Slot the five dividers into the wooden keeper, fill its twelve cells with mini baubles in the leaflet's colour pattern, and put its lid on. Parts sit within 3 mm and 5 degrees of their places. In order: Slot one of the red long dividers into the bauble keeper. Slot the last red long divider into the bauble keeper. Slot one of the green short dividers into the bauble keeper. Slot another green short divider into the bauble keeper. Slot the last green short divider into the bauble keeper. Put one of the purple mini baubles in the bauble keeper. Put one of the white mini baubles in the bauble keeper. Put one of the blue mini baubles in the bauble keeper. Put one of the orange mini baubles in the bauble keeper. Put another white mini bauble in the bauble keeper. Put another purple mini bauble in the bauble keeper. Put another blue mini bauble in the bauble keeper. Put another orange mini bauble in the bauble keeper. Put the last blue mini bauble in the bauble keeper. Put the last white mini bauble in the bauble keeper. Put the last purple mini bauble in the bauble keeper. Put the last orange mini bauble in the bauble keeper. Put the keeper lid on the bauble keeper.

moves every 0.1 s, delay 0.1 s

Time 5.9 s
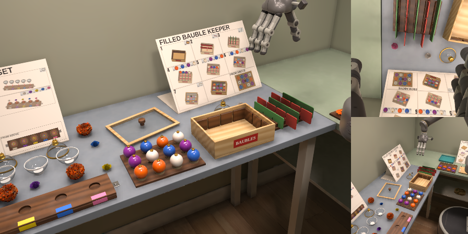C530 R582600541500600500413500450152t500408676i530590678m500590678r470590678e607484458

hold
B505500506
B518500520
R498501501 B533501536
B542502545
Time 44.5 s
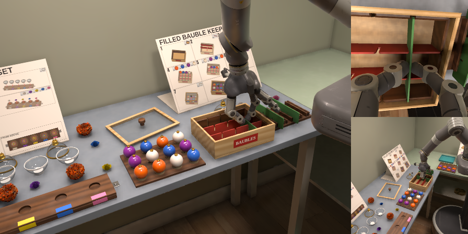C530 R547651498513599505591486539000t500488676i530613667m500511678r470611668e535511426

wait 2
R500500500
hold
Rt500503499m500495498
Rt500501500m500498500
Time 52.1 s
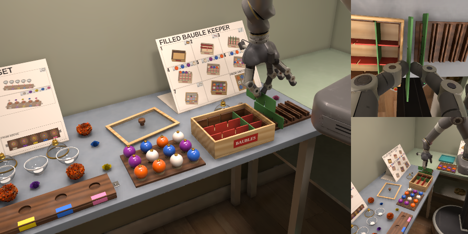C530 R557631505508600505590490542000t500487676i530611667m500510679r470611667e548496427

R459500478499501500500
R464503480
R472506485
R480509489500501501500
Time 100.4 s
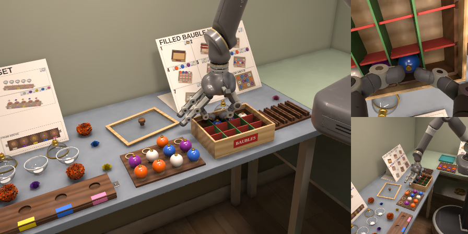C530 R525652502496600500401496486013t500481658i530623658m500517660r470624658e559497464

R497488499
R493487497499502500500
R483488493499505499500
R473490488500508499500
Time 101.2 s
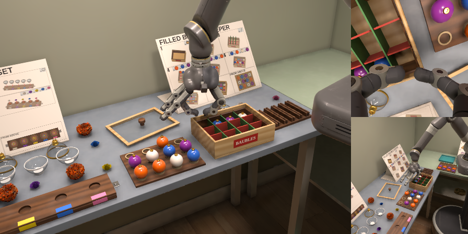C530 R508644494497600500400497503013t500481658i530623658m500517660r470624657e553497451

R455498479500513499500
R457500482500513499500
R462503484500511499500
R469505486500509500500
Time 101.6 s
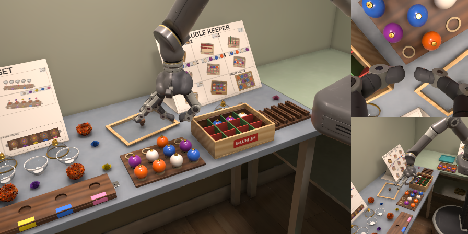C530 R488643485499600500403499524013t500481658i530623658m500517660r470624657e543504441

R477508490500507500500
R485510494500504500500
R492509497500502501500
R498506499
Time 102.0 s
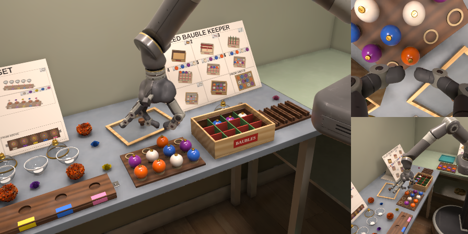C530 R478646480501600500406501534013t500481658i530623658m500517660r470624657e536511437

R501503500
hold
hold
hold
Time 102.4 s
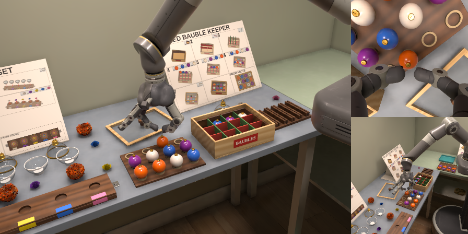C530 R477648480500600500406500535013t500481658i530623658m500517660r470624657e536512437

R501503501
R501507502
R501511501
R501511500
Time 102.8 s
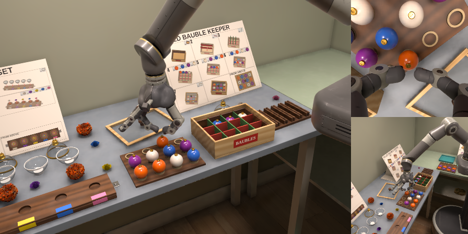C530 R477650481500600500406500535013t500481658i530623658m500517660r470624657e535513438

R501509500
R500506501
hold
hold
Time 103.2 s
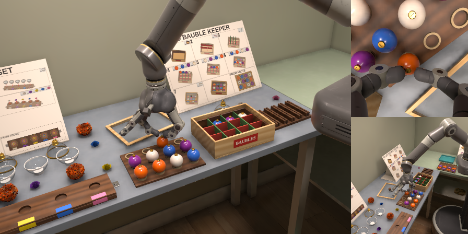C530 R477654481500600500406500535013t500481658i530623658m500517660r470624657e534515438

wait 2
Rt500505499m500496500
Rm500495500
Rt500505500
Rt500504500m500495500
R500500499t500503500m500495500
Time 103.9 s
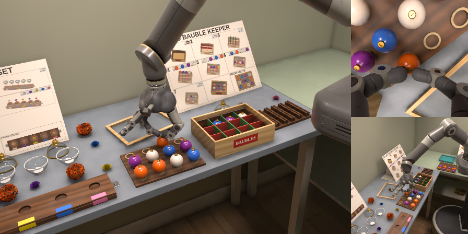C530 R477653481500600500406500535005t500485658i530623658m500513660r470624657e534515438

Rt500504500m500495500
Rt500500498i500501499m500498498r500499501
Rt500502498i500497502m500497497r500494505
Ri500494505r500493506
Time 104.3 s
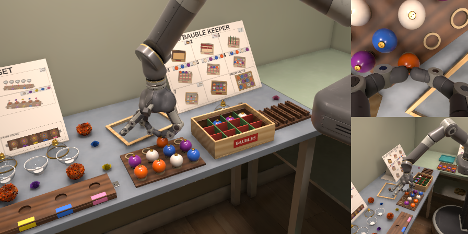C530 R477653481500600500406500535002t500486659i530623658m500511661r470624657e534515438

R500499500t500504498i500494505m500495498r500492506
Ri500497502r500492506
R501498501r500492506
R501497501r500493505
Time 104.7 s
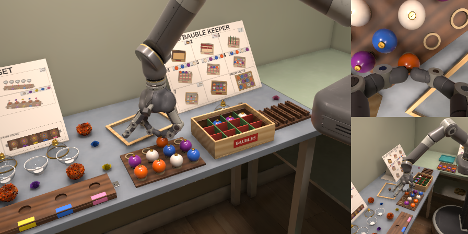C530 R477653480500600500406500535002t500486658i530614666m500511660r470616664e534515438

R500495500i500502498r500493505
R500495500
R500497500
hold
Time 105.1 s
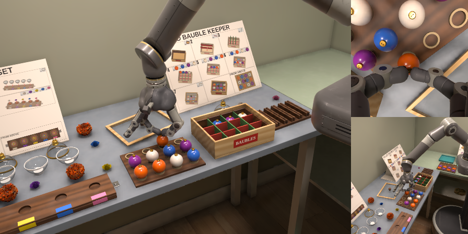C530 R477652481500600500406500535002t500486658i530609670m500511661r470608670e535514438

hold
R500495500
R501490500
R505483502e506490494
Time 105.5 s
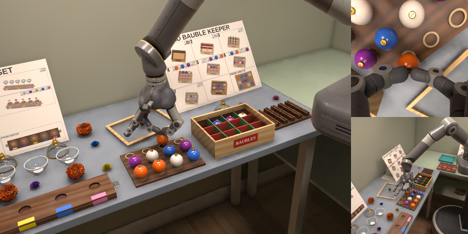C530 R477650481500600500406500535002t500486658i530608670m500511661r470607671e535513438

R511478504e509485495
R521476509500500499500e515479501
R531476515e520476505
R538481518
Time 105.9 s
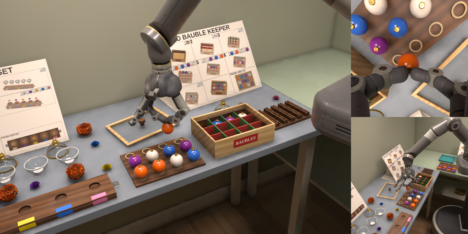C530 R486639485500600500406500535002t500486658i530608670m500511661r470607671e542503438

R541486518500501499500
R541492518
R539497517
R534503515
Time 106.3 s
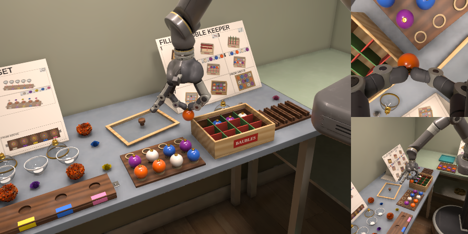C530 R502635492500600500407500536002t500486658i530608670m500511661r470607671e549497441

R527507512499501499500
R518511508
R510513505
R505511502
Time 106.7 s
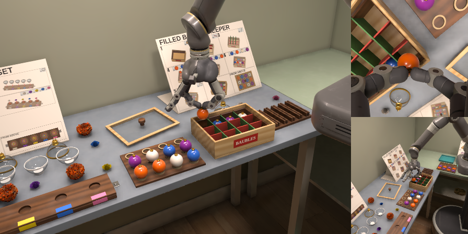C530 R512639497501600499407501536002t500486658i530608670m500511661r470607671e553495446

R502507500
R500503500
hold
hold
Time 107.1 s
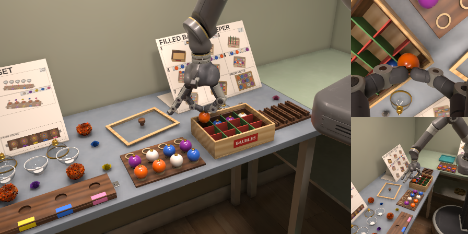C530 R513641497501600499407501536002t500486658i530608670m500511661r470607671e552497448

hold
R501502500501500501500
R501506500501500502500
R501511500502500504500
R501515500502500504500
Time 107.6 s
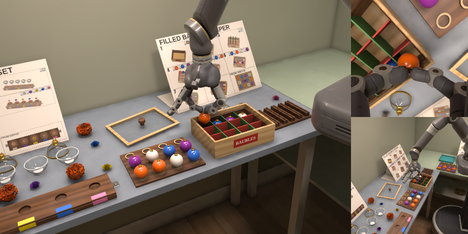C530 R513643497500600500407500537002t500486658i530608670m500511661r470607671e552497448

R501515499
R500512500
R499508500e495505502
R500505500e496503500
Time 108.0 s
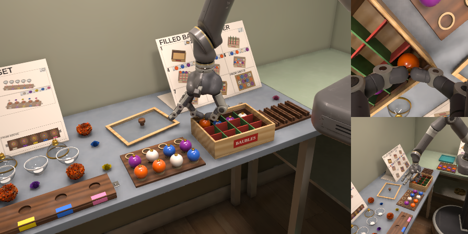C530 R513649497496600502407496536002t500486658i530608670m500511661r470607671e551499451

Re498501500
hold
hold
R500500500
Rt500502499i500505497r500499500
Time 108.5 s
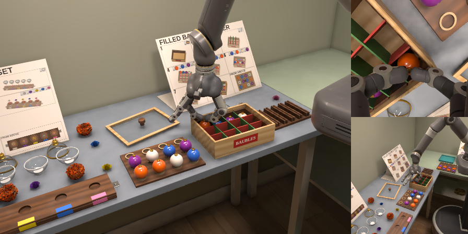C530 R513650497496600502407496537002t500486658i530608670m500511661r470607671e549500451

Rt500501500i500502499m500498499
Rt500499500i500499500m500501500r500501500
Rt500498500i500498501m500503500r500501500
Rt500496500i500499501m500504500
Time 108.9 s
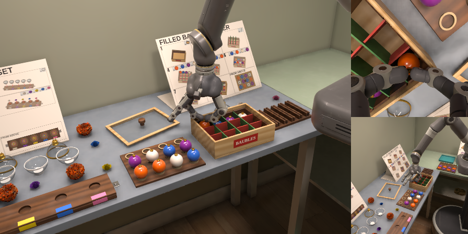C530 R513650497496600502407496537002t500486658i530608670m500511660r470607670e549500451

Rt500496500i500506496m500505500r500507495
Ri500511492r500512491
Ri500511492r500513491
Ri500509492r500511491
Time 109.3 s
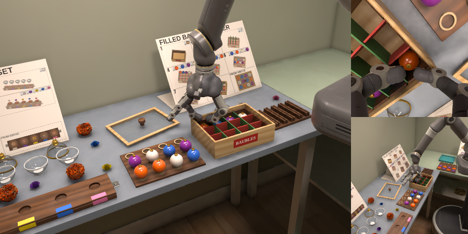C530 R513650497496600502407496537011t500482658i530615665m500516660r470615665e549500451

Ri500507494r500507494
hold
Ri500505496r500503498
Ri500503497
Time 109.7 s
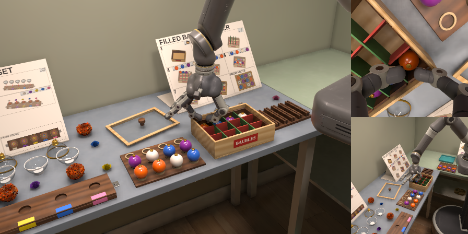C530 R513650497496600502407496537012t500482658i530623659m500517661r470624658e549500451

Ri500502498
hold
R500499500
R500496500
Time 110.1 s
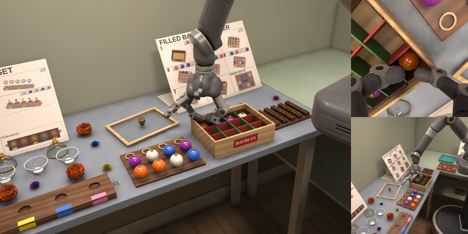C530 R513650497496600502407496537012t500482658i530624657m500517661r470625657e549500451

R500492500
R499488498500501500500
R497487494500502500500
R492489485500504500500
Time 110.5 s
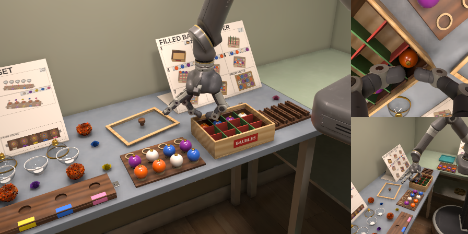C530 R513646496496600502407496537012t500482658i530624657m500517661r470625657e551498450

R486491476499507499500
R480493467499509499500
R476494462500511499500
R475496459499512499500
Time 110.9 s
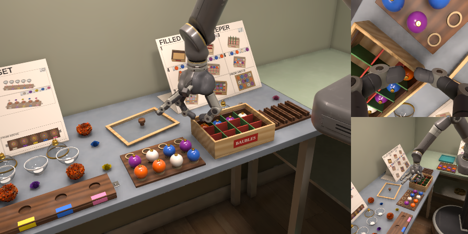C530 R506643485497600502412497548012t500482658i530625657m500517661r470625657e550496441

R475498458499511499500e490506465
R476501460499511499500
R478503462499510499500
R481504467499509499500
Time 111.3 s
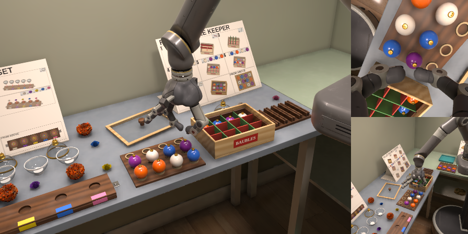C530 R496642466499600501422499563012t500482658i530625657m500517661r470625657e546498425

R484506472499508499500
R488509480500505500500
R492511488500503500500
R496509495
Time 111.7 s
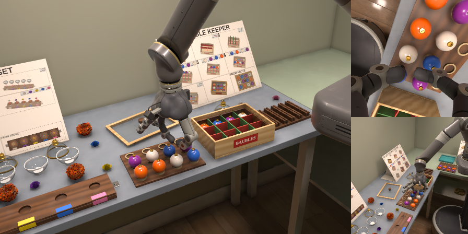C530 R489645455500600501429500571012t500482658i530625657m500517661r470625657e543502417

R499506498
R501503500
hold
R500500500
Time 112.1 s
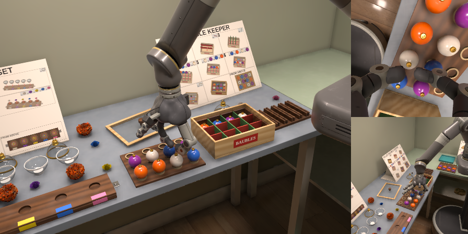C530 R489648454500600500430500571012t500482658i530625657m500517661r470625657e541504416

hold
R500501500
R500503501
R501506501500501501500
R501510501
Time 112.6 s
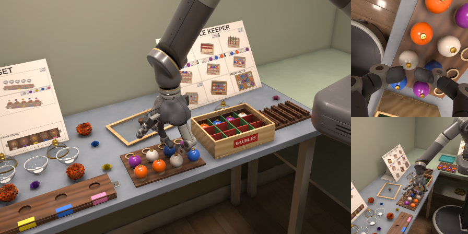C530 R489649454500600500430500571012t500482658i530625657m500517661r470625657e541504417

R501512501
R500509501
R500506500
hold
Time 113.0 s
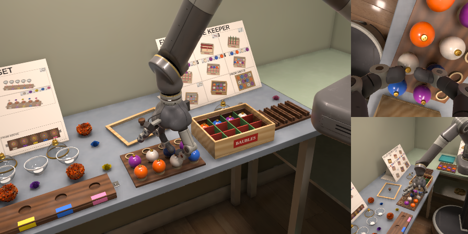C530 R489653455500600500430500572012t500482658i530625657m500517661r470625657e539506418

hold
hold
Rt500505500m500494500
R501499501
Rt500505500
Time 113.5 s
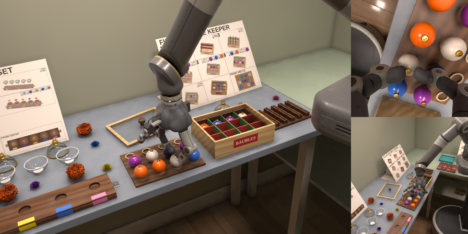C530 R489654455499600500430499572008t500483658i530625657m500515661r470625657e538507418

Rt500504499m500494499
Rt500504500
Rt500500499i500499501m500497498r500499501
Rt500501498i500494505m500495497r500496504
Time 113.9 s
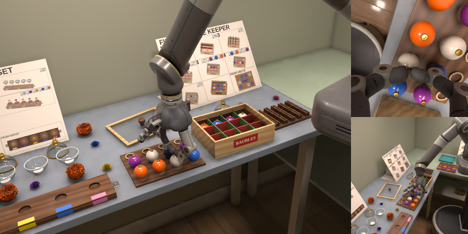C530 R489653455499600500430499572002t500486659i530625657m500511661r470625657e539507418

Ri500493506r500493506
Rt500503498i500493506m500495497r500493506
Ri500492506r500494505
R500499500i500493505m500495498r500495504
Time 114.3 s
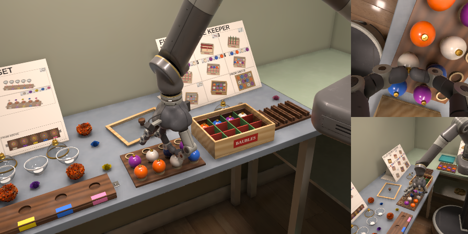C530 R489653455499600500430499572002t500485658i530618663m500511660r470618663e539507418

R500497500
R500496500i500494504
R500495500
R500495500i500495503
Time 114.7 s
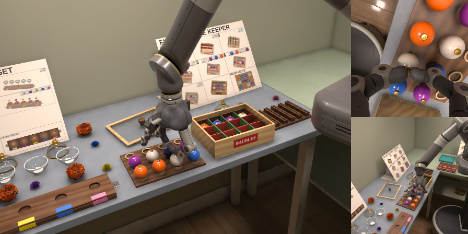C530 R489652455499600500430499572002t500485658i530610668m500510661r470614666e539506418

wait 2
Ri500498501
hold
R500497500
R500493500
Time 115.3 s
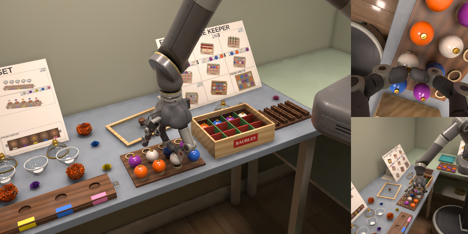C530 R489651455499600500430500572002t500485658i530605671m500510661r470614666e540505418

R503486502
R507478507
R514474515500501499500
R523474523499503499500e517481507
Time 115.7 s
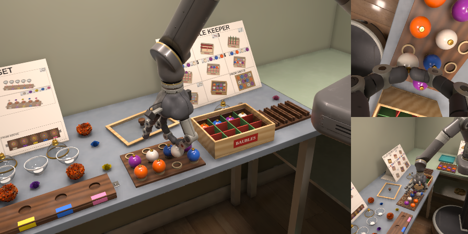C530 R491644457499600500430499572002t500485658i530605671m500510661r470614666e543501418

R530479531499503500500e517482512
R534485534500503500500e516485517
R534491535500503499500e512489519
R533498534500503499500
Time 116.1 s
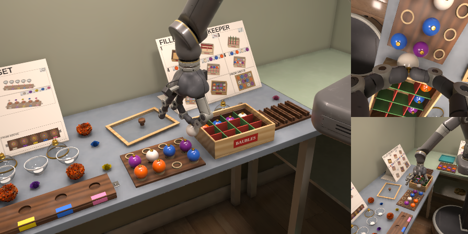C530 R504635471499600500434500575002t500485658i530605671m500510661r470614666e551493423

R530505531500503499500
R525510526500503499500
R519515519
R511518511500501500500
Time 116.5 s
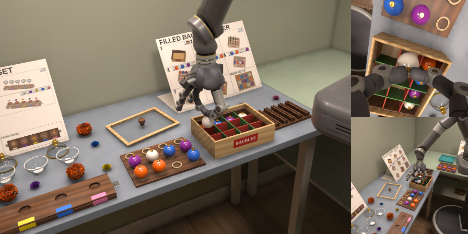C530 R516638484500600499437501578002t500485658i530605671m500510661r470614666e553492432

R505516505
R501510502
R500505500
hold
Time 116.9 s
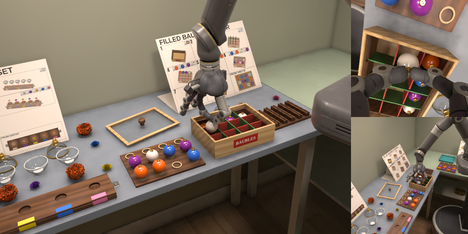C530 R518644486500600499437501578002t500485658i530605671m500510661r470614666e550495437

hold
R500500500
hold
R500501500
R500503500502500501500
R500508500503501502500
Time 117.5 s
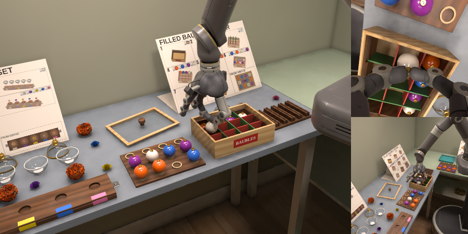C530 R518645486500600499437501578002t500485658i530605671m500510661r470614666e550495437

R501512499504501503500
R501514499503500503500
R500512500
R500510499
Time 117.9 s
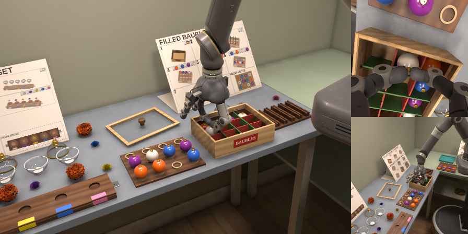C530 R518649486496600504438494578002t500485658i530605671m500510661r470614666e549496439

R500507500
hold
hold
hold
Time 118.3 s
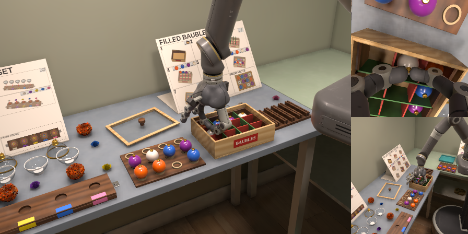C530 R518652486496600504438494578002t500485658i530605671m500510661r470614666e548498440

Rt500502499m500497498
Rt500499500m500499500
Rt500498500m500502500
Rt500497500m500503500
Rt500495500i500504498m500507500r500502499
Rt500497500i500511493r500506495
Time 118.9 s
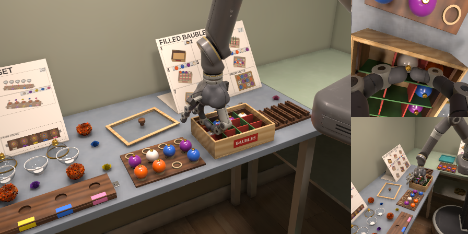C530 R518652486496600504438494578004t500484658i530605671m500512661r470614666e548498440

Ri500514490r500507494
Ri500513490r500508493
Ri500509492m500500499r500508493
Ri500506495r500508493
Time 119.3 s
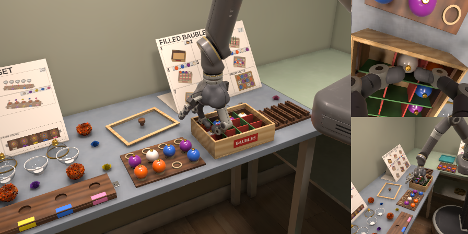C530 R518652486496600504438494578013t500481658i530620661m500517661r470618662e548498440

Rr500505496
Rr500504496
Rr500501499
R500498500r500501499
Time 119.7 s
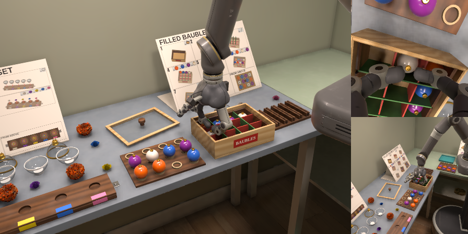C530 R518652486496600504438494578012t500481658i530624657m500517660r470624658e548498440

R500494500
R500490499i500501500
R498488498500501500500
R491488495500502499500
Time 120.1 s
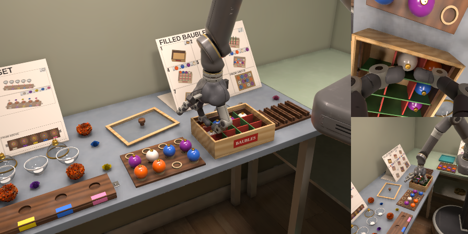C530 R518650485496600504438494578012t500481658i530625657m500517660r470625657e549497439

R481489491499504499500
R473492486498505498500e489507477
R468495483498506498500e486511476
R468498483498506499500e487512480
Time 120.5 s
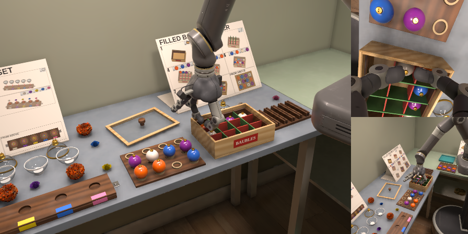C530 R511645481498600503443496582013t500481658i530624658m500517660r470625657e547497432

R472500485498505499500e489512486
R478502489499504499500
R484505492499503500500
R491507495499502500500
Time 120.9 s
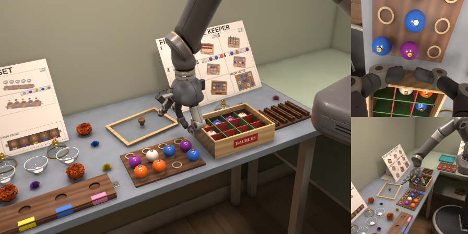C530 R498645475500600501449499586013t500481658i530623658m500517660r470625657e542502424

R496507499
R500505500
hold
R500500500
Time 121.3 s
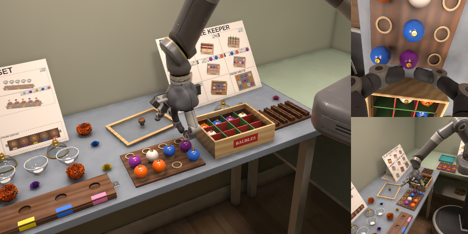C530 R496648473500600500451500587013t500481658i530623658m500517660r470625657e540505424

hold
hold
R501503500
R501506501
R501510501
